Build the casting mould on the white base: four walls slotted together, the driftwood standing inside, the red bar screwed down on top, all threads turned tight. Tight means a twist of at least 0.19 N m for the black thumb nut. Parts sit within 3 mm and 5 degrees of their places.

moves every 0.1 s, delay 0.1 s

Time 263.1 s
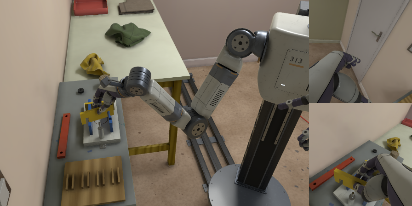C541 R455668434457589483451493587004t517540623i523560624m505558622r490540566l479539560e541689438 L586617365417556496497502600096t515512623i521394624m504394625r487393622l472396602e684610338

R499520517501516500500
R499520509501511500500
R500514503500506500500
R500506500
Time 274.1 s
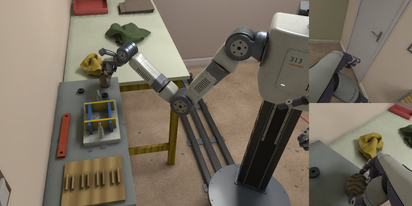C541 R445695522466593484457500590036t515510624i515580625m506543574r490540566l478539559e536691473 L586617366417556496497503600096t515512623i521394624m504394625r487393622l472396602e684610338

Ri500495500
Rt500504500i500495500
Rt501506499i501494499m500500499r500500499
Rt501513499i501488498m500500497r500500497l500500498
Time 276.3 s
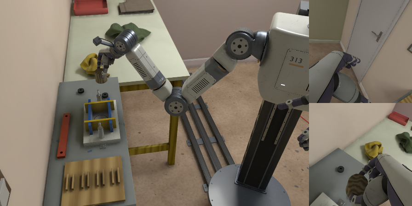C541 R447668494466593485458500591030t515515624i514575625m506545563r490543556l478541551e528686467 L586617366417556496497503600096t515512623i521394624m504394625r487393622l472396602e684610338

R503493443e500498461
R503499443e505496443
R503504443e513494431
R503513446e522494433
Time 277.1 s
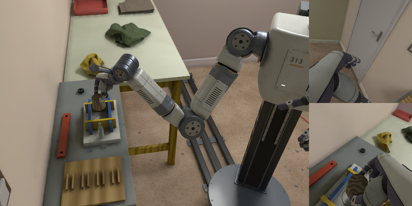C541 R450674456466593484457500590030t515515624i514575625m506545563r490543556l478541551e538685434 L586617365417556496497502600096t515512623i521394624m504394625r487393622l472396602e684610338

R500530500e515513511
R500525500e512512513
R500521501
R500513500
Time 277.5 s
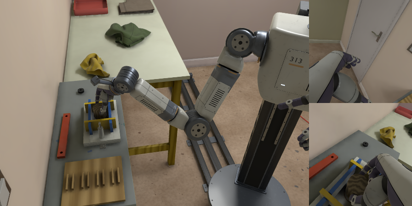C541 R450685456466593484457500590030t515515624i514575625m506545563r490543556l478541551e544690436 L586617366417556496497503600096t515512623i521394624m504394625r487393622l472396602e684610338

hold
hold
hold
R500501501
R500503501
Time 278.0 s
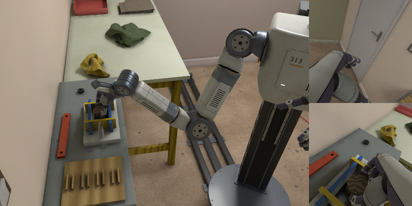C541 R450688456466593484457500590030t515515624i514575625m506545563r490543556l478541551e545691437 L586617366417556496497502600096t515512623i521394624m504394625r487393622l472396602e684610338

R501506501
R501506500
R501505500
hold
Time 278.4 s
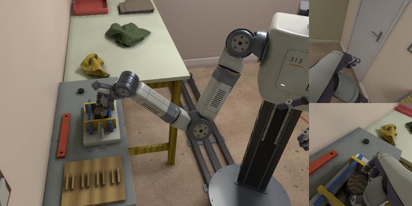C541 R450690456466593484457500590030t515515624i514575625m506545563r490543556l478541551e546692438 L586617366417556496497502600096t515512623i521394624m504394625r487393622l472396602e684610338

hold
Rt500515498i502485497
Rt500505500i501495500
Rt500499500i500501500
Rt500497500i500503500
Rt500495500i500505500
Ri500507500m500499505r500498504l500500503
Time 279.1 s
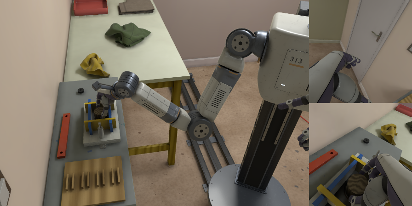C541 R450690456466593484457500590034t515512624i515577625m506545563r490543556l478541551e547692438 L586617366417556496497502600096t515512623i521394624m504394625r487393622l472396602e684610338

Rt500499500i500505500m500500506r500499504l500499503
Rt500501500i500502500m500500506r500498507l501498506
Rt500502500m500500506
Rm500499505r500500503l500500503
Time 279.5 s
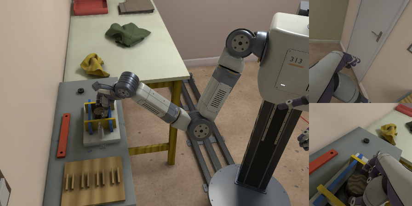C541 R450690456466593484457500590039t515510624i515582626m506545569r490541562l478540556e547692438 L586617366417556496497502600096t515512623i521394624m504394625r487393622l472396602e684610338

Rr500500502l500500502
Rr500500502
Rm500500501
Rr500500502l501500501
R500495500
R500486500
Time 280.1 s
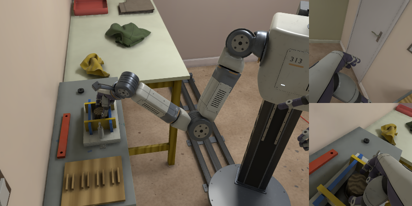C541 R450690456466593484457500590037t515511625i515582626m506544574r490541565l478539559e547692438 L586617366417556496497503600096t515512623i521394624m504394625r487393622l472396602e684610338

R496479498500497500500
R490478496499491500500
R483483493499485501500
R479490491498481501500
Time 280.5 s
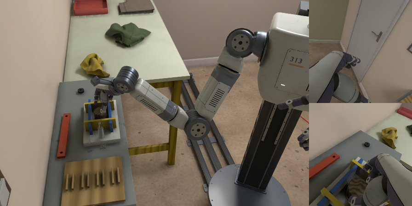C541 R449684455467593482453500588037t515511625i515582626m506544574r490541566l479539560e543690437 L586617365417556496497502600096t515512623i521394624m504394625r487393622l472396602e684610338

R477495490498479501500
R477498491498479501500
R477500491498479502500
R478501491497480502500
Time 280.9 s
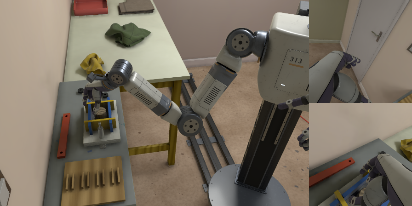C541 R441681451472592472432502573037t515511625i515582626m506544574r490541566l479539560e537687440 L586617366417556496497503600096t515512623i521394624m504394625r487393622l472396602e684610338

R479502491497480502500e486495516
R479503492497480501500
R479504492498479501500
R479505492498479502500
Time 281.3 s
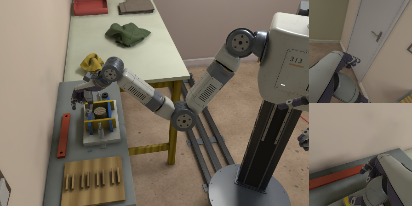C541 R433682447480590462415502552037t515511625i515582626m506544574r490541566l479539560e531685445 L586617365417556496497502600096t515512623i521394624m504394625r487393622l472396602e684610338

R480507491498480502500
R479508491498480501500
R479509491498479501500
R479510492497479501500
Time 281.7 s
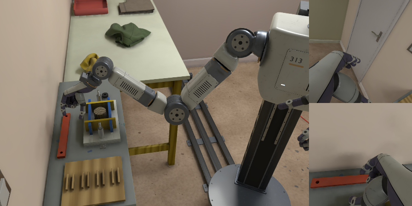C541 R425684443490589456404502527037t515511625i515582626m506544574r490541566l479539560e525682451 L586617366417556496497502600096t515512623i521394624m504394625r487393622l472396602e684610338

R480514492497480501500
R481518492497480502500
R485521493498482502500
R490522496498486501500
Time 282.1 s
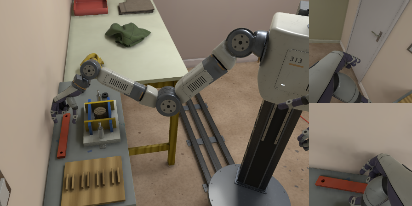C541 R418689440501588452400501500037t515511625i515582626m506544574r490541566l479539560e518676456 L586617366417556496497502600096t515512623i521394624m504394625r487393622l472396602e684610338

R495518498499491501500
hold
hold
hold
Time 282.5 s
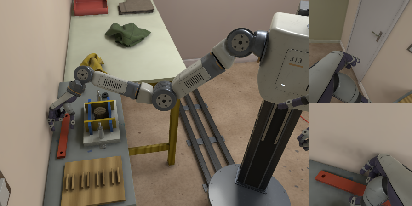C541 R415696439507587451401500485037t515511625i515582626m506544574r490541566l479539560e515673460 L586617366417556496497503600096t515512623i521394624m504394625r487393622l472396602e684610338

hold
R500508500t500504500i500495500
R500515500
R501520499t500504500i500495500
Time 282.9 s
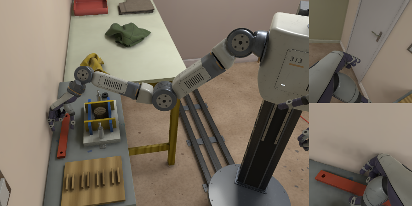C541 R415696439507587451401500486036t515512625i515581626m506544574r490541566l479539560e515673459 L586617366417556496497502600096t515512623i521394624m504394625r487393622l472396602e684610338

R500517499t500504500i500497500
R500511500t500499500i500499500
R500504501500500500500t500504499i501494499m500500499r500500499
Rt500509499i501489499m500500497r500500497l500500498
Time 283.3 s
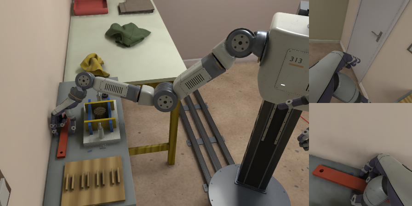C541 R415702438507587451401500486029t515516625i515577626m506544574r490541566l479539560e516674460 L586617366417556496497502600096t515512623i521394624m504394625r487393622l472396602e684610338

Rt501513498i502486498
Rt500499500i500504500m500500501r500500501l500500501
Rt499501501i499498501
Ri499500500l500500501
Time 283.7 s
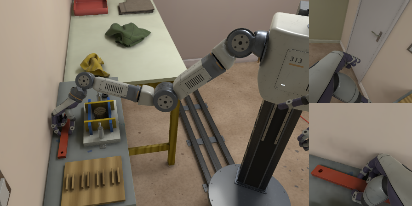C541 R415703438507587451401500485016t516524623i516567624m507544572r490540564l479539558e516674460 L586617366417556496497503600096t515512623i521394624m504394625r487393622l472396602e684610338

Rt500506499i501491498m500500499r500500498l500500498
Rt501512497i502488497m500500497r500500497l501500497
Rt501509498i501491498r500500497
Rt500506499i500494499m500500497r500500497l501501497
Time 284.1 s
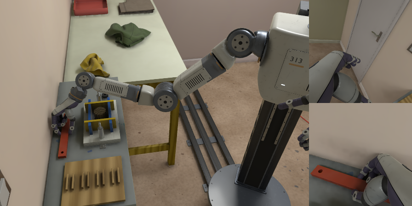C541 R416703438507587451401500485014t515526624i516565624m507544572r490540564l478539558e516674460 L586617366417556496497503600096t515512623i521394624m504394625r487393622l472396602e684610338

Rm500500497r500500497
Rm500500497r500500497l500500498
Rt501508499i501493499m500500497r500500497l500500498
Rm500500497l500500498
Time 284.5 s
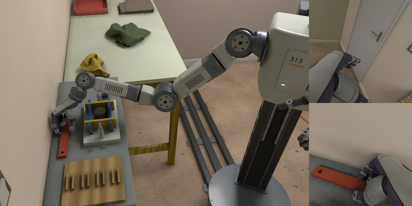C541 R416703438507587451401500485014t515525624i515564625m507544568r490540561l479540555e516674460 L586617366417556496497502600096t515512623i521394624m504394625r487393622l472396602e684610338

Rt501509498i501492498m500500497r500501497l500501498
R500499500t501510498i501491498m500500497l500501498
R501490500i501490498
R503479501m500501498r500501499l500501499
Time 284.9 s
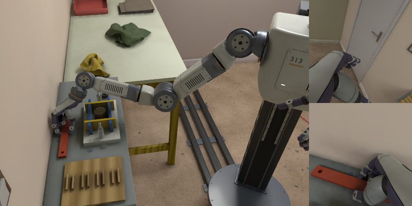C541 R416702438507587451401500485013t515526624i515564625m507544565r490541558l478541552e516674460 L586617366417556496497503600096t515512623i521394624m504394625r487393622l472396602e684610338

R511465506i501489497
R521457511500499500500t501511498r500501499
R533456516i502489496r499501499
R541460520t501513497i502488496
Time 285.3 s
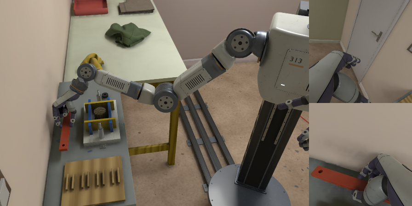C541 R419691440507587451401500485014t515526624i515564625m507545563r490542557l478542551e517675460 L586617365417556496497502600096t515512623i521394624m504394625r487393622l472396602e684610338

R547467523500498499500
R550473525e514514503
R548481524
R543488521
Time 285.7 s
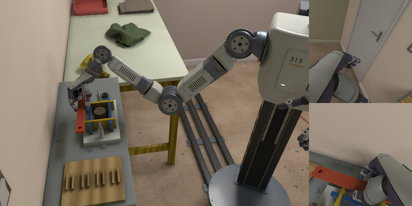C541 R436678449508587451401500484014t515526624i515564625m507545563r489543556l478542551e522681462 L586617366417556496497502600096t515512623i521394624m504394625r487393622l472396602e684610338

R530497515
R518504509
hold
R502503501
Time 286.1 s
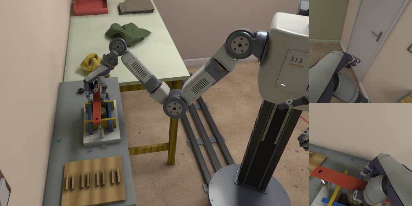C541 R448675455508587451401500484014t515526624i515564625m507545563r489543556l478542551e527685462 L586617366417556496497503600096t515512623i521394624m504394625r487393622l472396602e684610338

hold
R501500500500499500500
hold
R500500500
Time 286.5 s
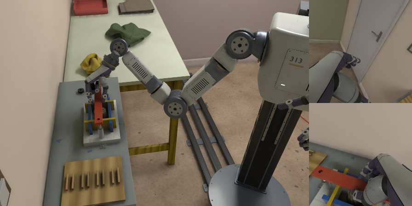C541 R449676456509587451401500483014t515526624i515564625m507545563r489543556l478542551e528686463 L586617366417556496497502600096t515512623i521394624m504394625r487393622l472396602e684610338

R499502500499500500500
R499504500498499500500
R500506501
R500506501499499500500
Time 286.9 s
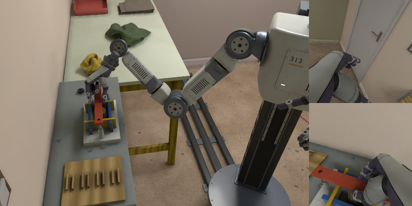C541 R449677456509586450402500482014t515526624i515564625m507545563r489543556l478542551e528686462 L586617366417556496497502600096t515512623i521394624m504394625r487393622l472396602e684610338

R500505500
R500505500
R500504500
hold
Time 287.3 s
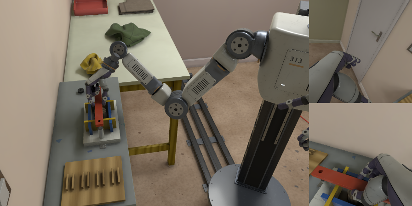C541 R449679456509586450402500482014t515526624i515564625m507545563r489543556l478542551e529686462 L586617366417556496497502600096t515512623i521394624m504394625r487393622l472396602e684610338

hold
hold
R500503500
R500507500501500501500
R500510500
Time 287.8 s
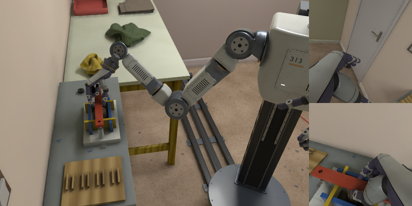C541 R449680456509586450402500482014t515526624i515564625m507545563r489543556l478542551e529687462 L586617366417556496497502600096t515512623i521394624m504394625r487393622l472396602e684610338

R500510500
R500510500
R500509500
hold
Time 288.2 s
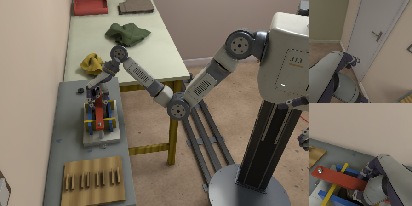C541 R449684456509586450402499482014t515526624i515564625m507545563r489543556l478542551e531688462 L586617366417556496497502600096t515512623i521394624m504394625r487393622l472396602e684610338

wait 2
Rt500510498i501491498
R500499500t500503499i501497499
Rt500499500i500501500
Rt500497500i500503500
Rt500495500i500505500
Rt500494500i500508500m500499505r500500503l501498502
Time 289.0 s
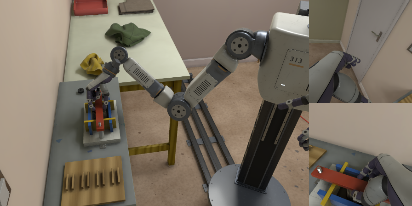C541 R449685456509586450402499482017t515524624i515566625m507545563r489543556l478542551e532689462 L586617366417556496497502600096t515512623i521394624m504394625r487393622l472396602e684610338

Rt500497500i500506500m500498507r500499504l500499503
Rm500499509r500498507l501498505
R500496500t500501500r500499504l500499504
R500488500m499501504r500501503
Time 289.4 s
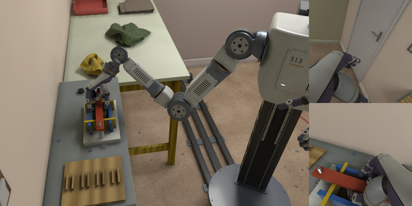C541 R449685456509586450402499482024t515519624i515573625m507543570r490541560l478540554e532689462 L586617366417556496497502600096t515512623i521394624m504394625r487393622l472396602e684610338

R500480507502498501500r500500502l500500502
R500477518505495502500r500500502
R500480531508491504500m500500501l501500502
R499485541511489505500r500500502
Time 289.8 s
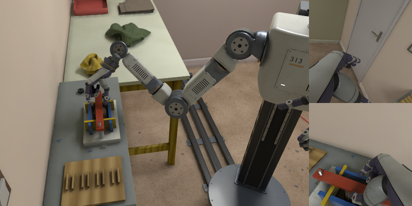C541 R449679459509588453402498479024t515520624i515573625m506544573r490541564l478539558e528686465 L586617365417556496497502600096t515512623i521394624m504394625r487393622l472396602e684610338

R499491545512487505500e493489547
R499496546513487505500r500499501e501490556
R500502544513487505500e508490559
R500507543513487506500e512490553
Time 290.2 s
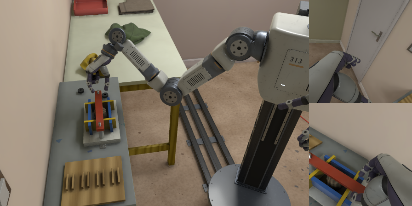C541 R448675475509594468407496463023t515520624i515573625m506544574r490541566l479539559e525682482 L586617366417556496497502600096t515512623i521394624m504394625r487393622l472396602e684610338

R501514540512487506500e512493540
R500521537512487506500
R500530532512488505500
R500538525512488505500
